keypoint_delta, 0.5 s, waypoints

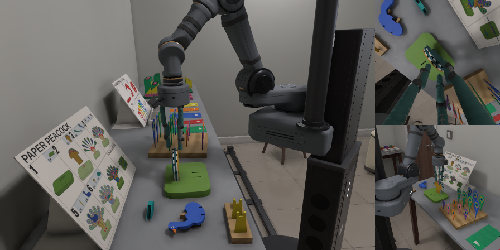R -52 333 800, -1 100 0, -100 -1 -5, 37. Base. Camera 476, -1 32 95, 100 4 0

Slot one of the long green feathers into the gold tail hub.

R453459662498491556519492570 B500500500
